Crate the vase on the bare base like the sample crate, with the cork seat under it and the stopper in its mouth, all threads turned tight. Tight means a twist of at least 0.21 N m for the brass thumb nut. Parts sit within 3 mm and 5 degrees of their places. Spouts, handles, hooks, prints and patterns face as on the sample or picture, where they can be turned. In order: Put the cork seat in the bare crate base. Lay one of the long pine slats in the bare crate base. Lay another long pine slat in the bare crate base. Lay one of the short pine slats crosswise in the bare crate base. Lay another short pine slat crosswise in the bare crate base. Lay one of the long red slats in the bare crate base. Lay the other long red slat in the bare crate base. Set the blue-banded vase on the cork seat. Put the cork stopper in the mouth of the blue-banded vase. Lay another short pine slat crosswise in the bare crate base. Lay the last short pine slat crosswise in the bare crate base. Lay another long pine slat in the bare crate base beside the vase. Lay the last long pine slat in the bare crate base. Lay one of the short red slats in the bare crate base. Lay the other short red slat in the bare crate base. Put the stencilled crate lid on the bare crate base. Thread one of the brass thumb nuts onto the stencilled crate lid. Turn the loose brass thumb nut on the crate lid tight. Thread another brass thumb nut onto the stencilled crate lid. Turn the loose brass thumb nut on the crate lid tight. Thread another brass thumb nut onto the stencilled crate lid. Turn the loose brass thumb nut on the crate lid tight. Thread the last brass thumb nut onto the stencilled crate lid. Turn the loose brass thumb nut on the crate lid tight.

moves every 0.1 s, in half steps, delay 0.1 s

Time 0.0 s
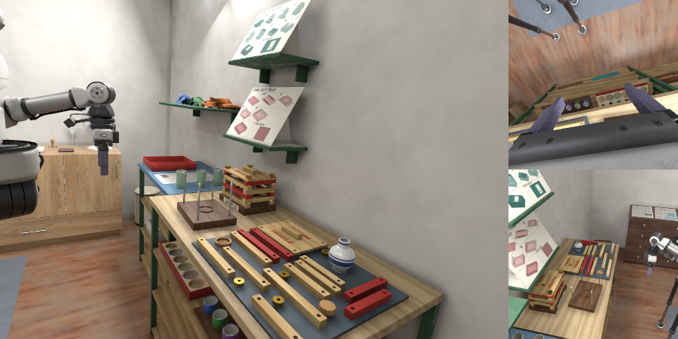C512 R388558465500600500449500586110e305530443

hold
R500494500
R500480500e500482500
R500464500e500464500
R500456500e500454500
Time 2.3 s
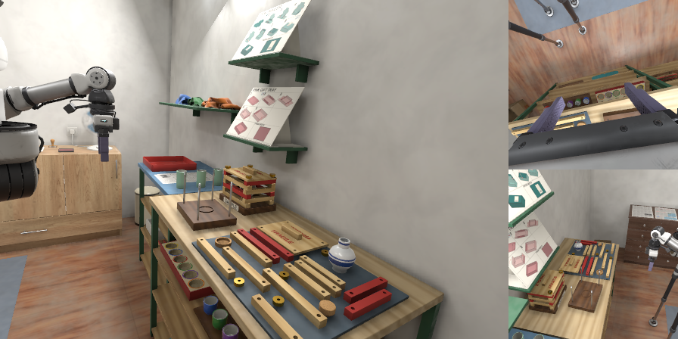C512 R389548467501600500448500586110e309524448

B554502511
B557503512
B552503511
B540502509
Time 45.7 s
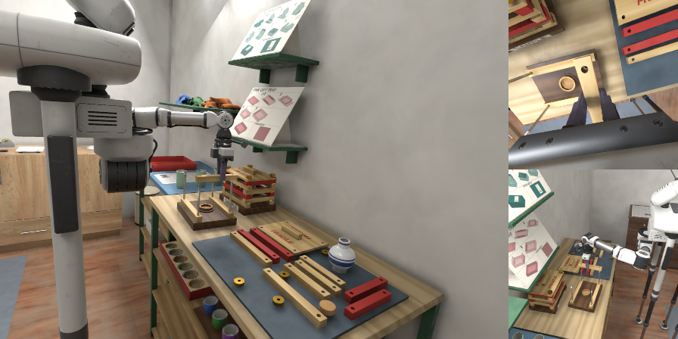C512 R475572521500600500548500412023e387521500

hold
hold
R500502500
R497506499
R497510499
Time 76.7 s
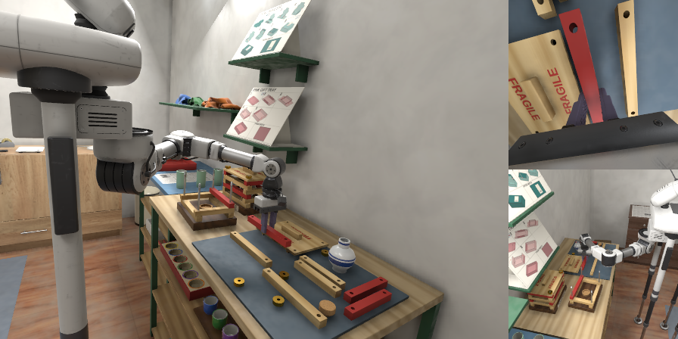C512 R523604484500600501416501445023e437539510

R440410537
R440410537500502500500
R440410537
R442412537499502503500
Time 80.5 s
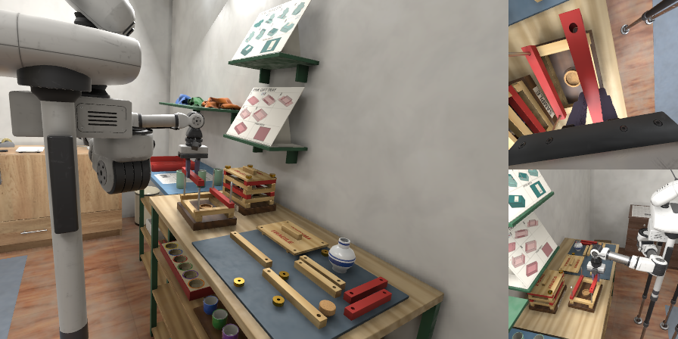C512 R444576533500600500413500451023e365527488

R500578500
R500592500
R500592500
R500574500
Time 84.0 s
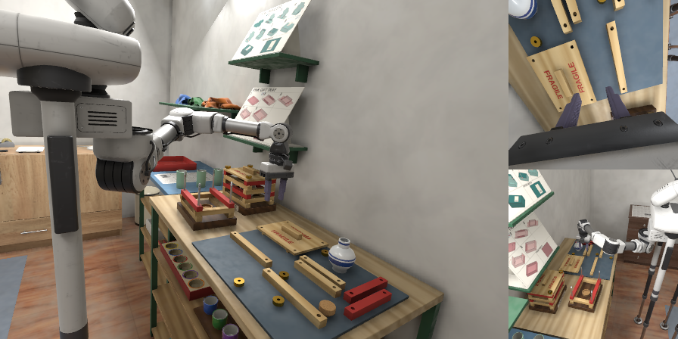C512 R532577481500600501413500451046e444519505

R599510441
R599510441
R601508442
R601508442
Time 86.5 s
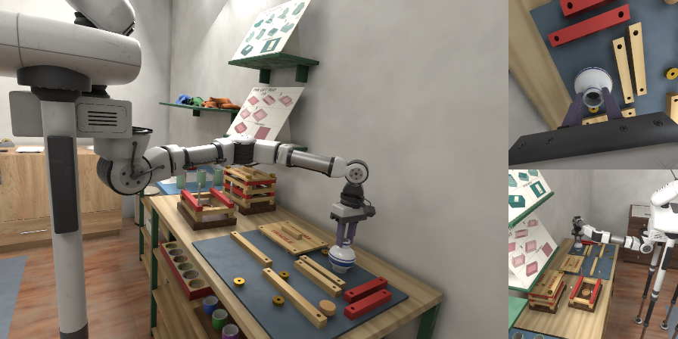C512 R581597451501600500413501451033e494534477

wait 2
R500484500
R495468504
R477452517
R454448534
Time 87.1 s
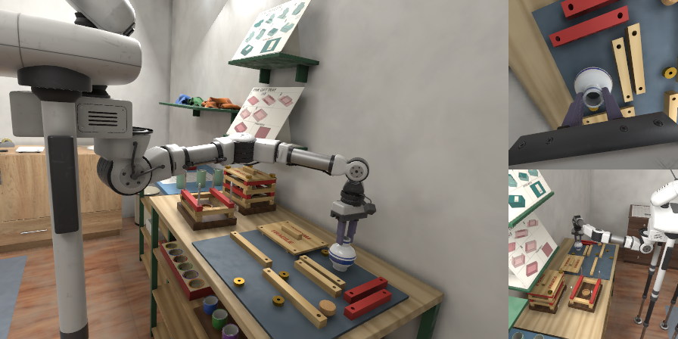C512 R581594451501600500413501451033e494532477

R434448549
R420456557
R414460562
R414460562498500501500
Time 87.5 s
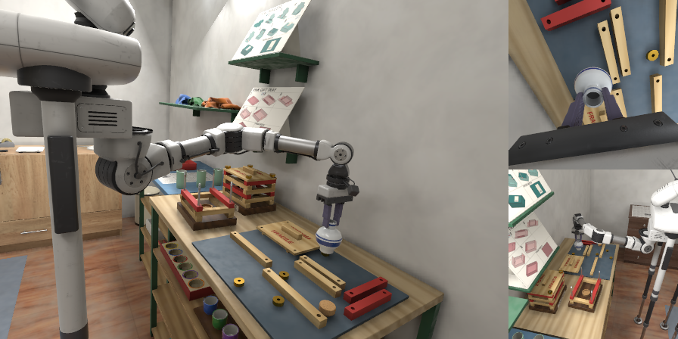C512 R569584460501600501413501451033e482526488

R415460564
R414460562
R414460562
R414460562
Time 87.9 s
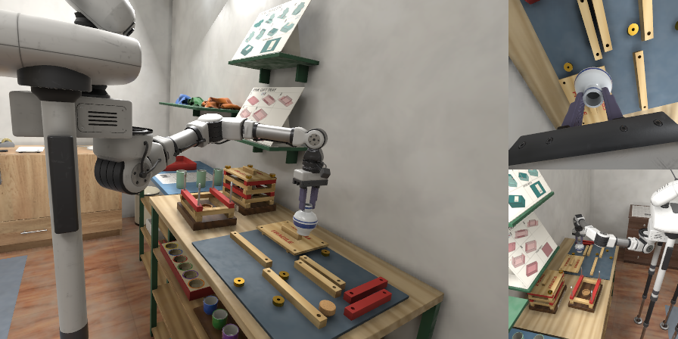C512 R551577473501600500413501451033e463520499

R415460564
R415460564
R416460561
R416460561
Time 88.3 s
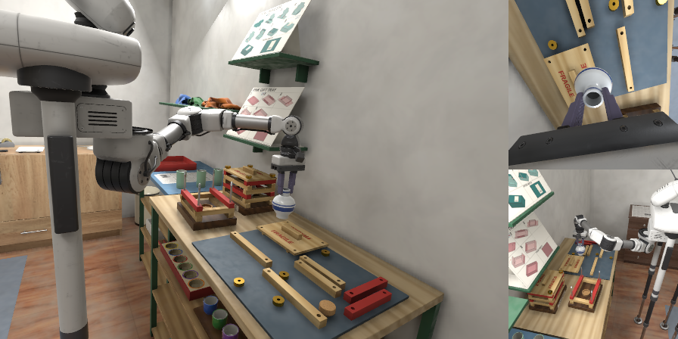C512 R533569486501600500413501451033e444516504

R416460561
R414462562
R414462562
R416460563
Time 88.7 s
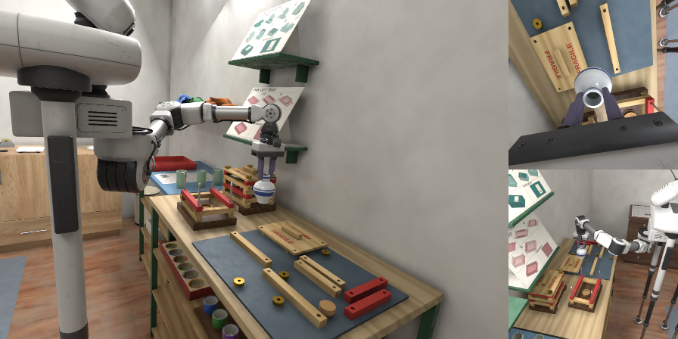C512 R515561499501600500413501452033e425514506

R416460563
R414462562
R416468561
R419474560
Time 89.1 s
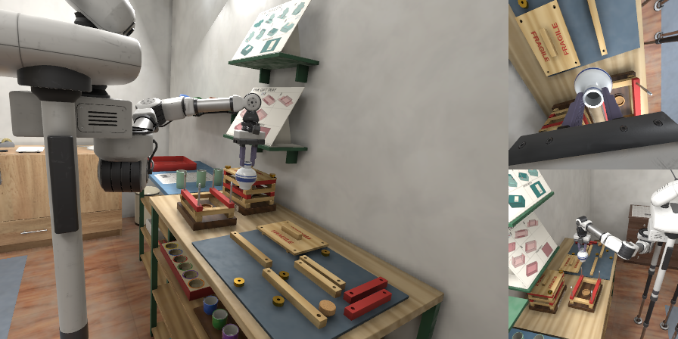C512 R495552514501600500413501452033e405513503

R437484545
R454492534
R460498529e472498491
R459500531
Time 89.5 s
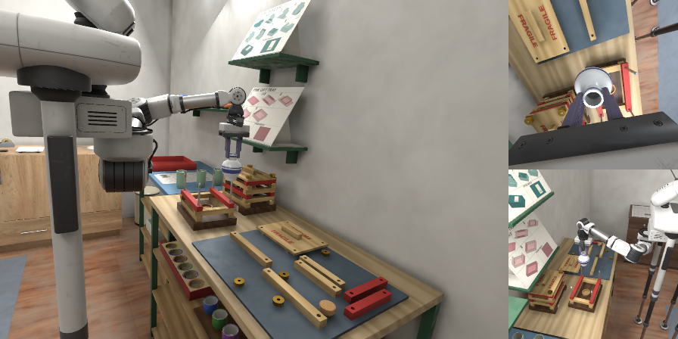C512 R484549522501600500412501452033e398514502

R460502529
R464506527
R464516527
R462528528
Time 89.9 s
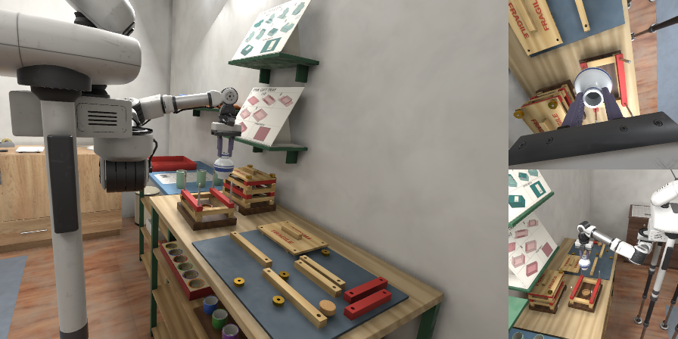C512 R476550528501600500412501452033e392515500

R460536529
R460540529
R467536524
R471530519
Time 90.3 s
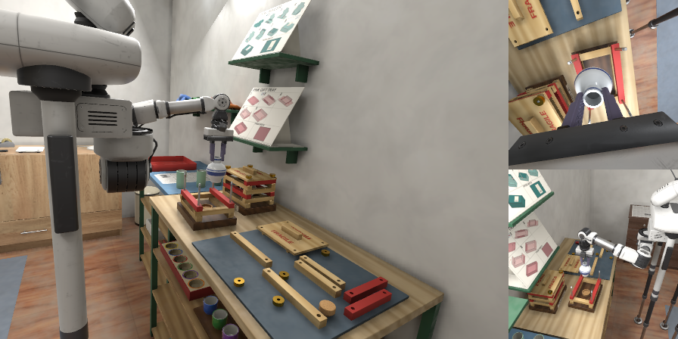C512 R467558535500600500413500452033e385521499

R468542523
R463558525
R472558521
R487542510
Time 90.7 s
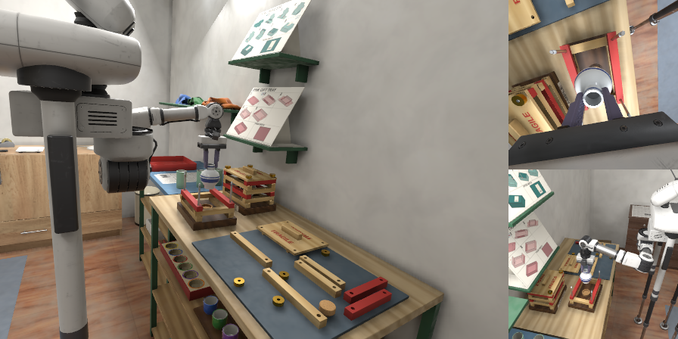C512 R460569540500600500413500451033e380527498

R496520502
hold
hold
hold
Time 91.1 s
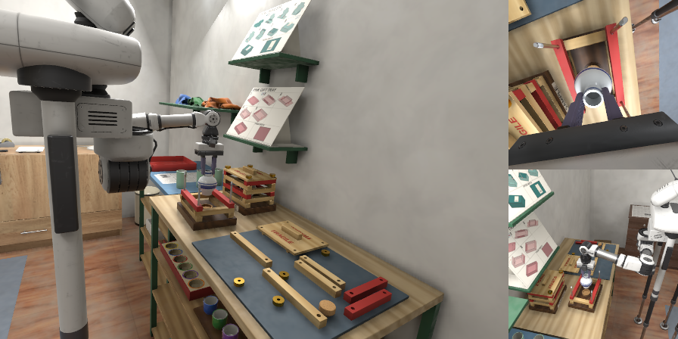C512 R459573541500600500413500451033e379528498

hold
R500514500
R500532500
R500552500
R498560501503500501500
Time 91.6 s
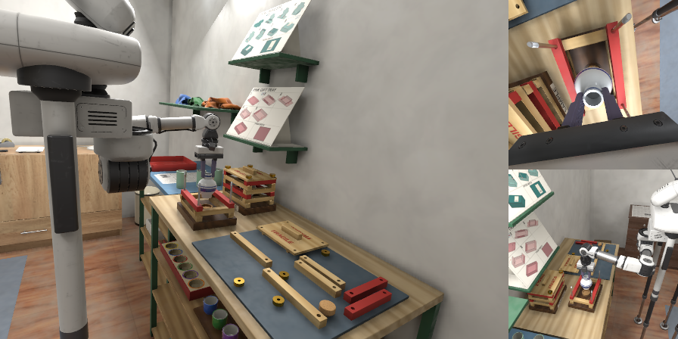C512 R459577541500600500413500452033e379530498

R500552500
R500534500500500500500
R500522500
R500518500
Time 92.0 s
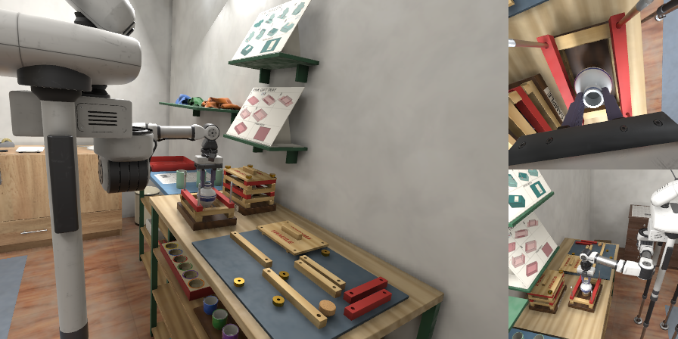C512 R459588541500600501413500451033e378536499

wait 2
R500498500
hold
R500500500500500500513
hold
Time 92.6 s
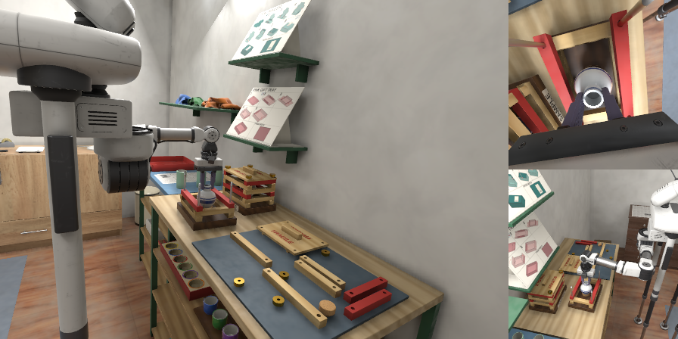C512 R459589541500600501413500451033e378536499

hold
hold
hold
hold
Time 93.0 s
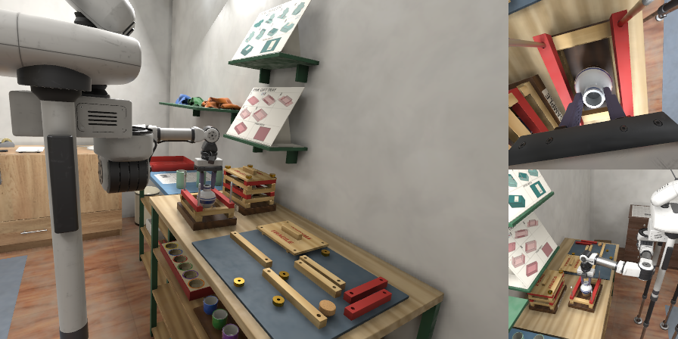C512 R459589541500600501413500451045e378536499

hold
hold
R501484497
R505468491500498500506
R520456471500492500500
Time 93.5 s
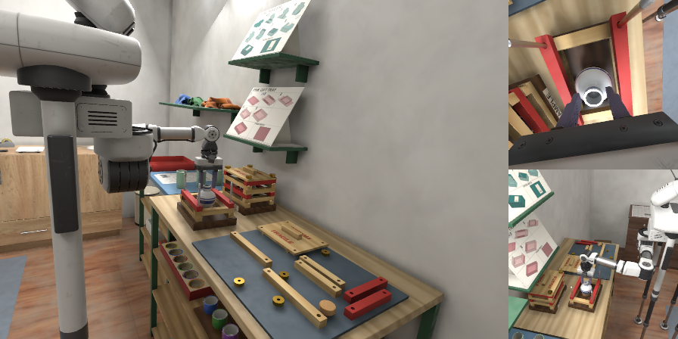C512 R459587541500600501413500451046e378536499

R536454447500486500500
R552468425500480500500
R559484415500478500500
R554496424500480500500
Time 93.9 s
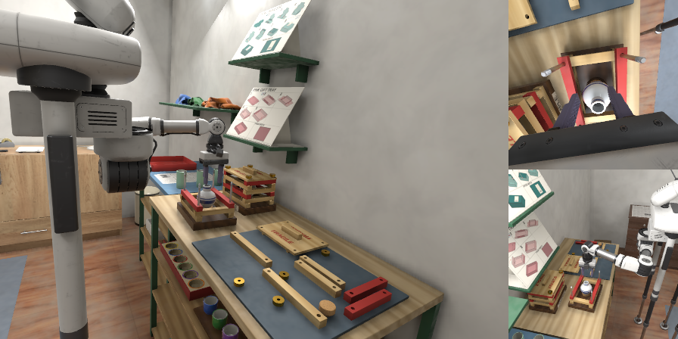C512 R467579529500600501419501442052e381530499

R541498440500484500500
R531500456498488501500
R530502458497488499500
R540508443499484498500
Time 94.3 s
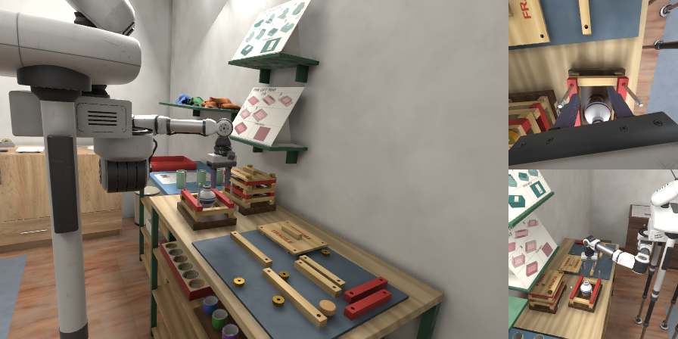C512 R477579516500600501426500432052e387527502

R554510424500480500500
R561514412500478500500
R564516408500476500500
R565516405499476498500
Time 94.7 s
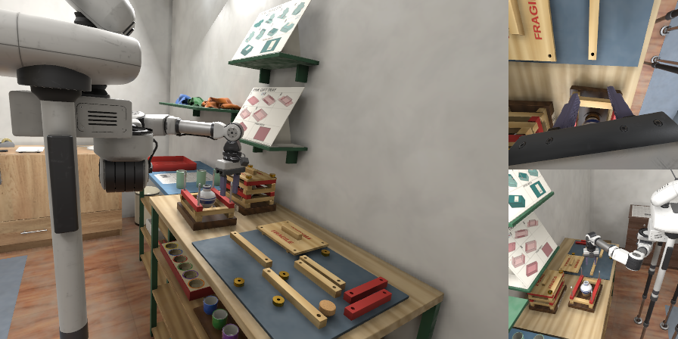C512 R487582501500600501436501423052e395525504

R565514405499476498500
R564516408498474501500
R564516408498474501500
R564516408500476500500
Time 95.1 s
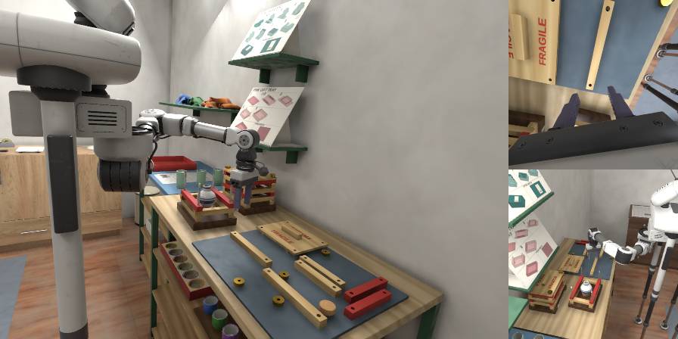C512 R501585481499600500451500413052e412522508

R563516406499476498500
R566516407499476498500
R566516407499474498500
R564514408500474500500
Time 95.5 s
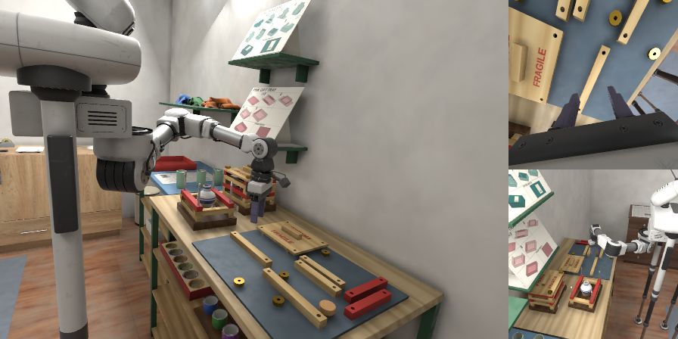C512 R514588462500600500467500406052e433520507

R564514408500476500500
R564516408499476498500
R564516408499476498500
R564516408499476498500
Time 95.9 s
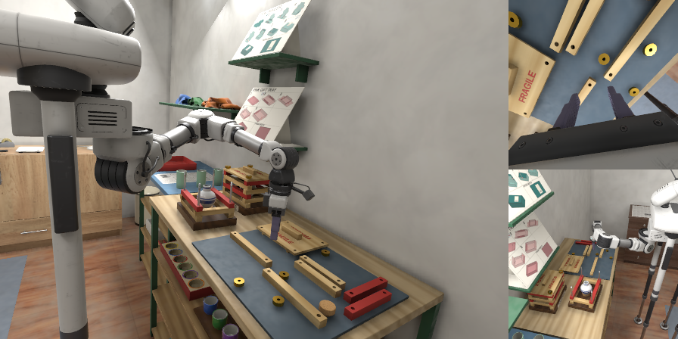C512 R528592442500600500484500401052e456518501

R566516407500476500500
R566518407500474500500
R566516407499474498500
R564516408499476498500
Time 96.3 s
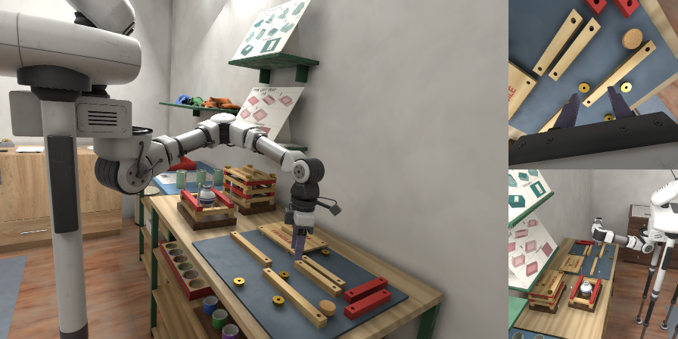C512 R541595423500600500503500400052e477520489

R564516408499476498500
R561524412499478498500
R555534421501480497500
R537538446502486499500
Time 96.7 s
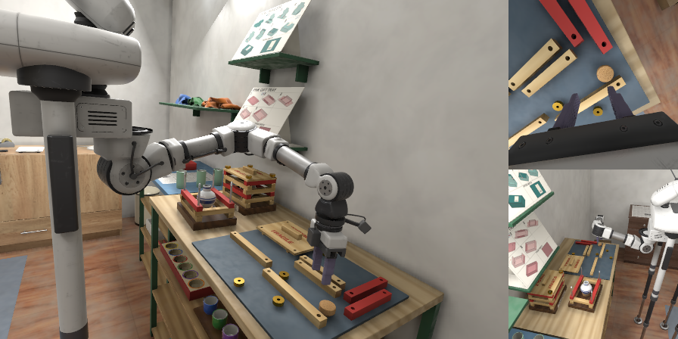C512 R556600402500600500521500402052e497524470

R519534474500492500500
R506520493
R500508500
hold
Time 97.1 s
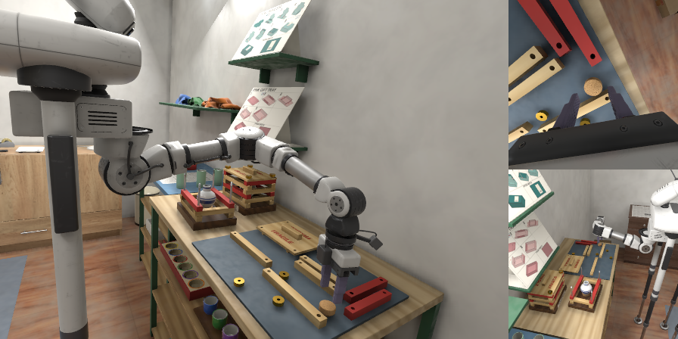C512 R558605399500600500524500403052e500527466

R500500500
R500502500
R500512500
R498524501
R498538501
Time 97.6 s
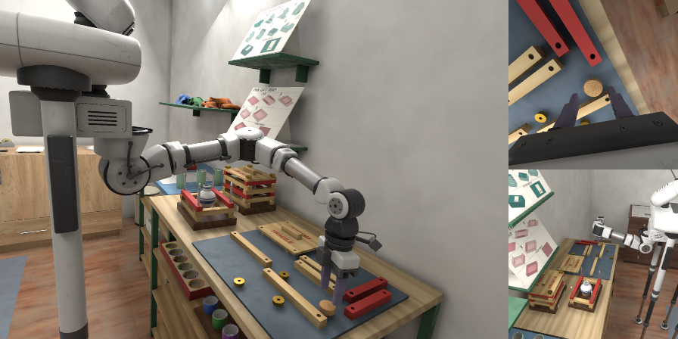C512 R558607399500600500524500403052e500528466

R497544499
R500538500
R500528500499500498476
R500516500
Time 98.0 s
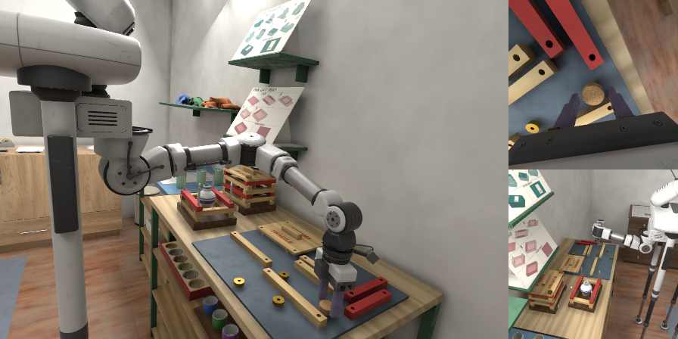C512 R558615399500600500524500403052e501532466

R500508500
hold
hold
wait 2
R501484502
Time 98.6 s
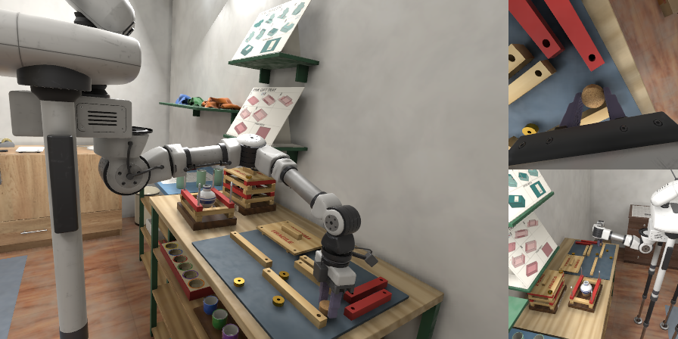C512 R558616399501600500524499403038e501533466

R498466505
R486446522
R470440542
R453450567
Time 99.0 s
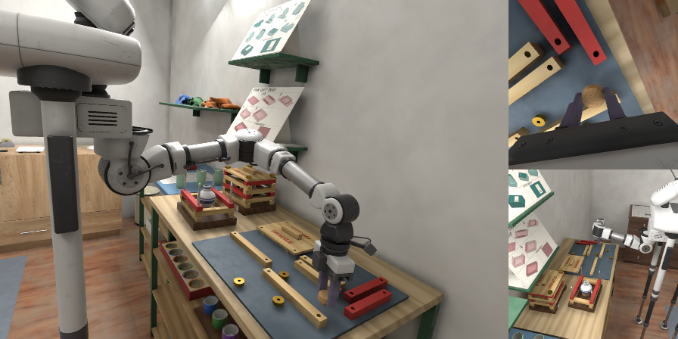C512 R556608402501600500524499403038e499529468

R441466583501500502500
R436478592
R437478594
R434480593
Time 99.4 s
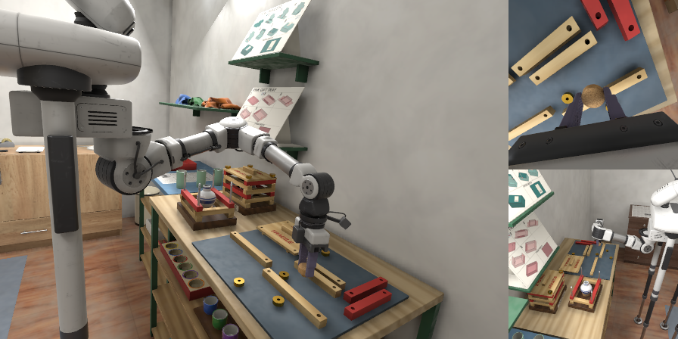C512 R542601421501600500524500403038e482520486

R434480593
R434480593e403488558
R437480594e398496556
R437480594e395518555
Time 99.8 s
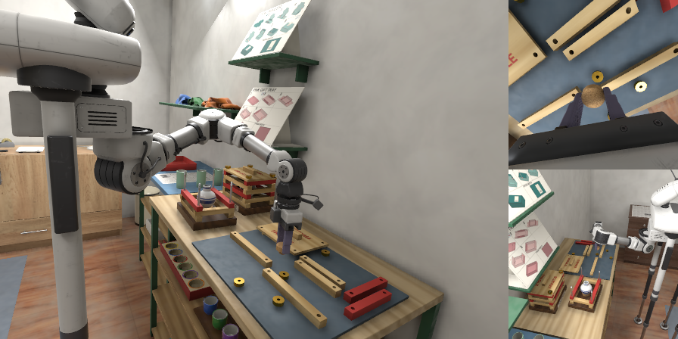C512 R530597438501600500524500403038e466517496

R436480592e391522550
R436480592e390512538
R437480594
R435480595
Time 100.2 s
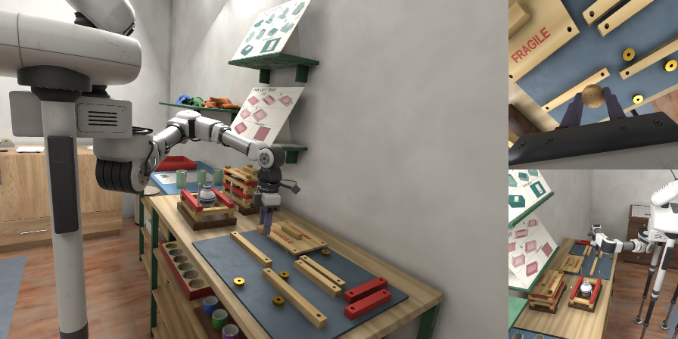C512 R515592460501600500524500403038e438520507

R436480592
R436480592500500500500
R437480594
R435480595
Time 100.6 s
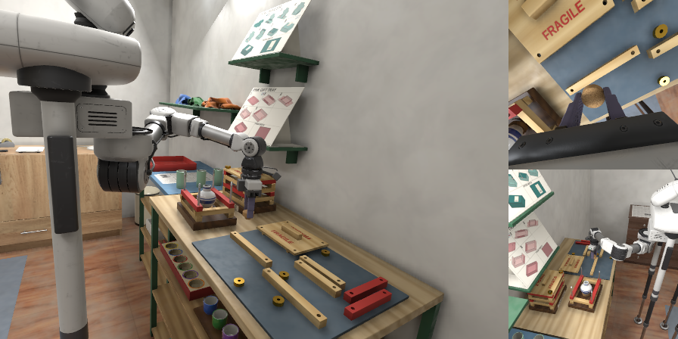C512 R503589477501600500524500403038e421519508

R437480594
R437480594
R436480592
R437480594
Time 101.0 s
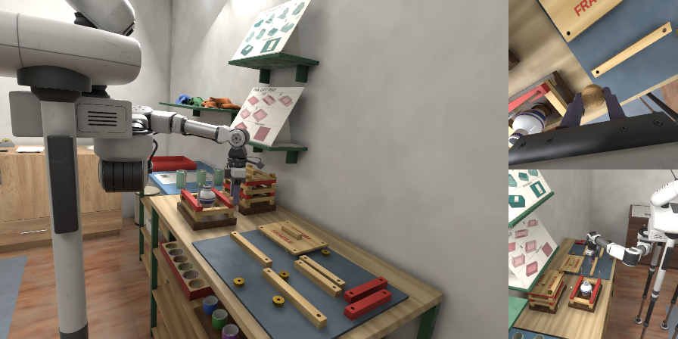C512 R490584497501600500524500403038e401520505

R437482594
R437482594
R434480593
R434480593
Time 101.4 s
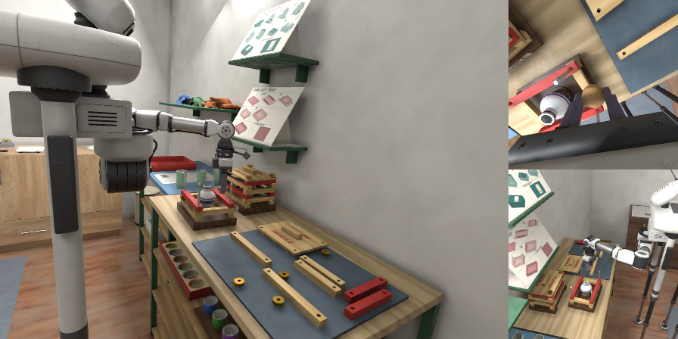C512 R476580516501600500524500403038e388521501

R436482592
R439490590
R444500582
R462516556
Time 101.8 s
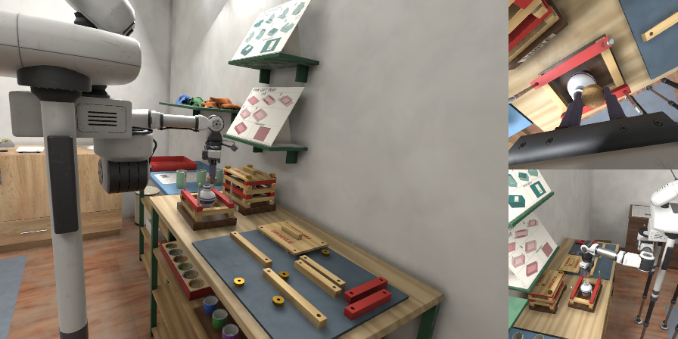C512 R463577535501600500524500403038e381523497

R482526528
R495520509
hold
hold
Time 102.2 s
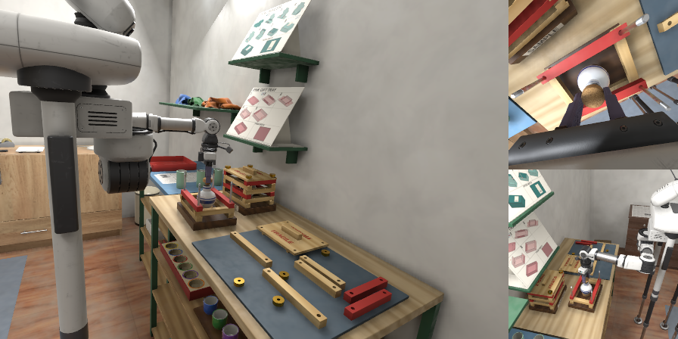C512 R459581541501600500524500403038e379525497

hold
R500504500
R500506500
R499510498
R499514498
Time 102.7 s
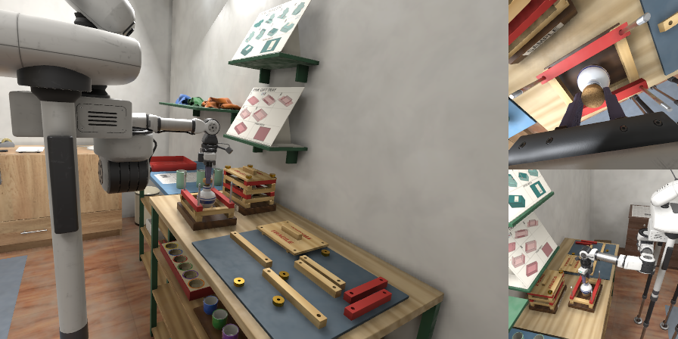C512 R459581541501600500524500403038e379526497

R500516500
R501516502
R500518500
R502522499
